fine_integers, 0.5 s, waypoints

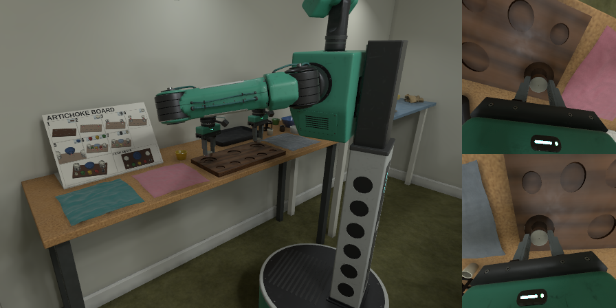R 440 -148 66, 0 0 -100, 16 99 0, 37. L 526 150 65, 0 0 -100, 15 99 0, 37. Base. Camera -270 1142 523, 53 -77 -35, -83 -56 -1
44024,-14757,6582,-2528,-31294,49,3669,52649,15037,6498,2285,31320,0,3669,0,0,0

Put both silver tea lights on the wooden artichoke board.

43943,-14674,3742,-2528,-31289,51,3330,52495,15085,4004,2282,31318,3,3316,-5,2,-2
